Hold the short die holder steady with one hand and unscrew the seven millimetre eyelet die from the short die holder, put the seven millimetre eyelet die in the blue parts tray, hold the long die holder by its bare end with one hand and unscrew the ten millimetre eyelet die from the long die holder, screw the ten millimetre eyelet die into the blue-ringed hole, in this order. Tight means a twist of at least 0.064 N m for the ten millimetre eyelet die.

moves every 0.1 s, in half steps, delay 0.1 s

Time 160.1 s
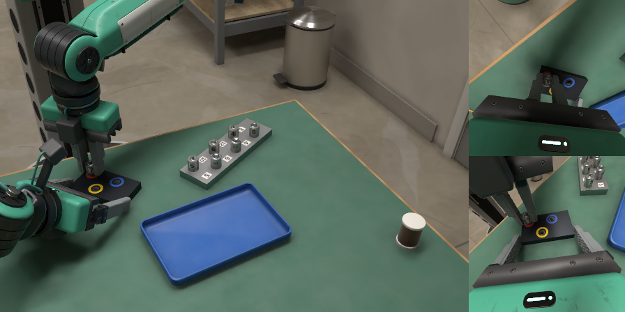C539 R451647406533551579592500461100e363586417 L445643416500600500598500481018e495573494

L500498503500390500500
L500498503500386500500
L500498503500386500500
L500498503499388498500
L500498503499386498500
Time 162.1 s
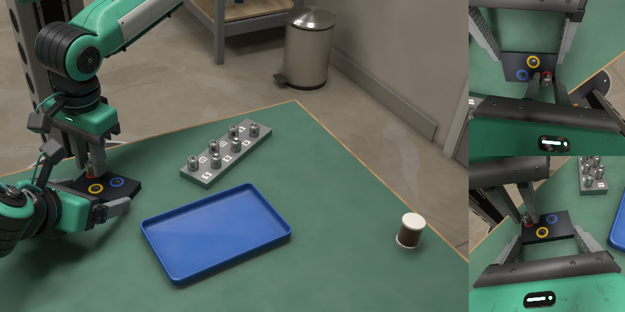C539 R451647406533551579592500461100e363587417 L445643416500600500414500551027e495571494

L502498503500506500500
L502498503500546500500
L500498503500588500500
L500498503500610500500
L500498503500614500500
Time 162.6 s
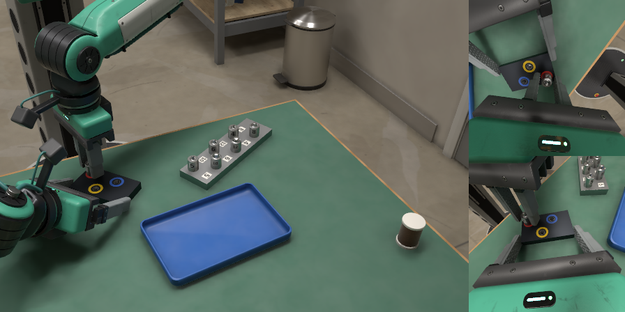C539 R451647406533551579592500461100e363587417 L445643416500600500443500582027e495572494

L501498502500614500500
L500498503500614500500
L500496503500614500500
L500496503501612502500
L501498502501612502500
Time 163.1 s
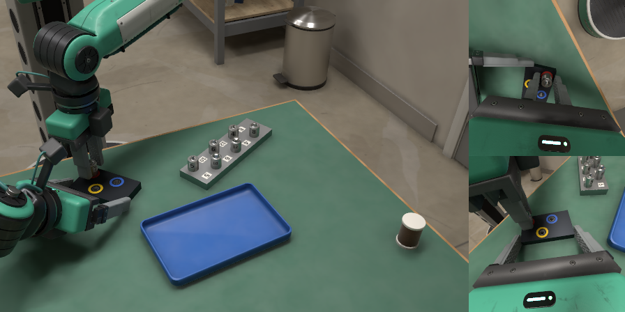C539 R451647406533551579592500461100e363587417 L445642416501600500543500590027e495572494

L501498504500614500500
L501498504500614500500
L500498503500614500500
L501500502501614502500
L500498503501606502500
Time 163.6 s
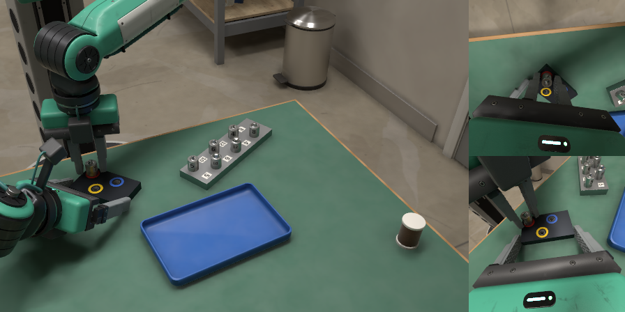C539 R451647406533551579592500461100e363587417 L445643416500600500600500498027e495573494

L500498503500568500500
hold
hold
L502498503500500500473
hold
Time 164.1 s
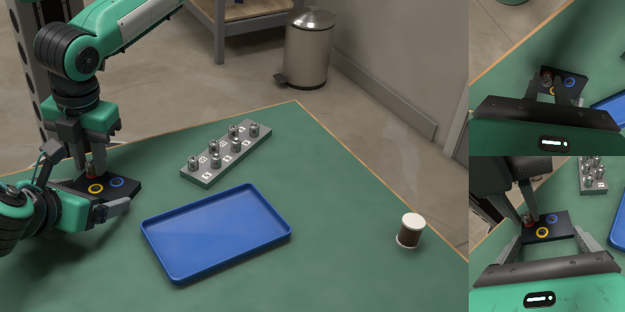C539 R451647406533551579592500461100e363587417 L445643416500600500595500468020e495573494

hold
hold
L500498503500492500500
L500498503500452500500
L500498503500412500500
